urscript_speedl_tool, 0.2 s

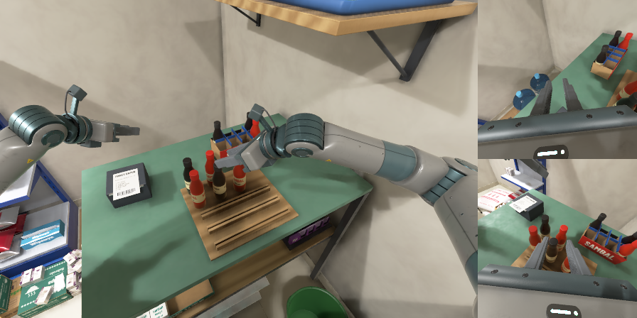R -36 416 465, -63 63 45, 58 0 82, 44. L -340 396 574, 22 57 79, 96 -1 -27, 27. Base. Head -5 42. Camera 1462, 0 67 74, 100 0 0

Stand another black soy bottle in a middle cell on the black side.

speedl(in_tool([-0.006, -0.005, -0.001, 0.01, -0.01, 0.01]), a=5) # right
rq_move(167) # right
speedl(in_tool([0.000, 0.000, 0.000, 0.00, 0.00, 0.00]), a=5) # left
rq_move(201) # left
set_base([0.000, 0.000, 0.00])
set_head([0.00, 0.00])
